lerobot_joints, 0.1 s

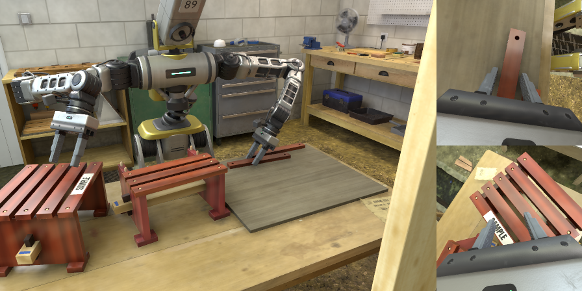R joints 83 76 -74 116 -122 94 81, 455 -426 227, 40 -41 -82, -71 -71 0, 60. L joints 54 82 -87 125 -81 47 -64, 283 219 28, -3 -56 -83, -100 5 0, 47. Torso joints 324. Base. Camera 1318 -362 580, -85 36 -38, 39 92 -2
{"right_j1.pos": 82.8, "right_j2.pos": 76.3, "right_j3.pos": -73.9, "right_j4.pos": 115.9, "right_j5.pos": -122.5, "right_j6.pos": 94.2, "right_j7.pos": 80.6, "right_grip.pos": 54, "left_j1.pos": 53.8, "left_j2.pos": 82.1, "left_j3.pos": -86.6, "left_j4.pos": 124.7, "left_j5.pos": -80.7, "left_j6.pos": 46.8, "left_j7.pos": -64.4, "left_grip.pos": 43, "t1.pos": 324.4, "forward.pos": 0.0, "left.pos": 0.0, "turn_left.pos": 0.0}

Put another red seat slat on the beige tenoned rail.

{"right_j1.pos": 82.8, "right_j2.pos": 76.3, "right_j3.pos": -73.9, "right_j4.pos": 115.9, "right_j5.pos": -122.5, "right_j6.pos": 94.2, "right_j7.pos": 80.6, "right_grip.pos": 54, "left_j1.pos": 53.8, "left_j2.pos": 82.1, "left_j3.pos": -86.6, "left_j4.pos": 124.7, "left_j5.pos": -80.7, "left_j6.pos": 46.8, "left_j7.pos": -64.4, "left_grip.pos": 0, "t1.pos": 324.4, "forward.pos": -0.1, "left.pos": 0.0, "turn_left.pos": 0.0}
